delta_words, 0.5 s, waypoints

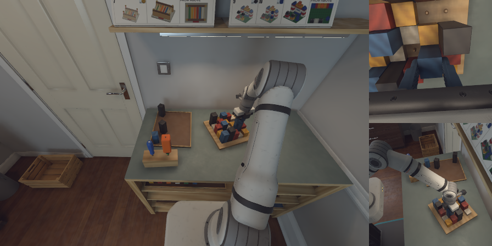R 346 641 616, 0 100 1, 95 0 32, 36. Base. Camera 755, 0 72 69, 100 0 0

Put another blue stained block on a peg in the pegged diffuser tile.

R down 18 tipaway 0 close 8 B501500500
